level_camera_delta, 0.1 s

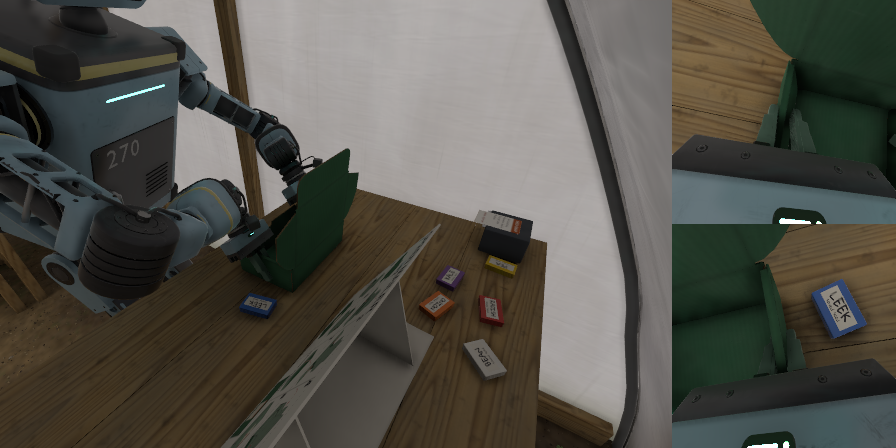R -153 516 551, 49 82 -28, -50 0 -87, 9. L -39 480 752, 53 79 -32, -50 -1 -87, 18. Base. Camera 544, 1 56 83, 100 -1 0

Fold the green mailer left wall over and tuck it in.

R499515495498500499491 L504524500503499503490 B500500500
